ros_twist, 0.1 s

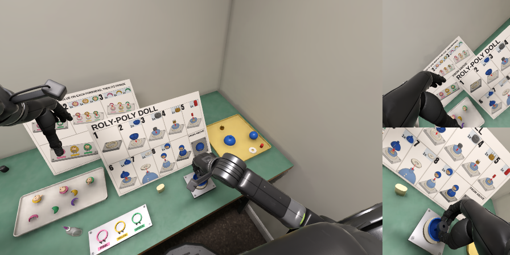R 347 -157 71, 0 1 -100, 99 16 0, 19, tips 15 30 124, 24 65 126, 6 63 125, -10 43 56, -22 42 51. L 439 196 342, 0 0 -100, -100 0 0, 96, tips 15 12 123, 21 -106 124, 4 -106 125, -13 -107 122, -28 -104 102. Base. Camera 66 -24 674, 64 -21 -74, -32 -95 0

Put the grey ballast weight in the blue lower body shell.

right_twist: {linear: {x: 0.000, y: 0.000, z: -0.010}, angular: {x: 0.00, y: 0.00, z: 0.00}}
right_gripper: {position: 0.004}
right_thumb: {thumb_x: 0.000, thumb_y: 0.000, thumb_z: 0.000}
right_index: {index_x: 0.000, index_y: 0.000, index_z: 0.000}
right_middle: {middle_x: 0.000, middle_y: 0.000, middle_z: 0.000}
right_ring: {ring_x: 0.000, ring_y: 0.000, ring_z: 0.000}
right_little: {little_x: 0.000, little_y: 0.000, little_z: 0.000}
left_twist: {linear: {x: 0.000, y: 0.000, z: 0.000}, angular: {x: 0.00, y: 0.00, z: 0.00}}
left_gripper: {position: 0.096}
left_thumb: {thumb_x: 0.000, thumb_y: 0.000, thumb_z: 0.000}
left_index: {index_x: 0.000, index_y: 0.000, index_z: 0.000}
left_middle: {middle_x: 0.000, middle_y: 0.000, middle_z: 0.000}
left_ring: {ring_x: 0.000, ring_y: 0.000, ring_z: 0.000}
left_little: {little_x: 0.000, little_y: 0.000, little_z: 0.000}
cmd_vel: {linear: {x: 0.000, y: 0.000}, angular: {z: 0.00}}
